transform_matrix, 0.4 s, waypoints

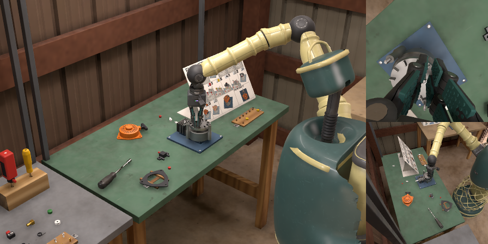R 715 -119 128, 0 -1 -100, 78 63 -1, 10. Base. Camera -517 1448 1279, 56 -66 -50, -77 -64 0
matrix: -0.628 0.778 -0.004 0.715 0.778 0.628 -0.006 -0.119 -0.002 -0.007 -1.000 0.128; gripper: 0.010
base: 0.000 0.000 0.000

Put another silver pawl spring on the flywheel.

matrix: -0.630 0.777 -0.003 0.716 0.777 0.629 -0.008 -0.118 -0.004 -0.008 -1.000 0.124; gripper: 0.000
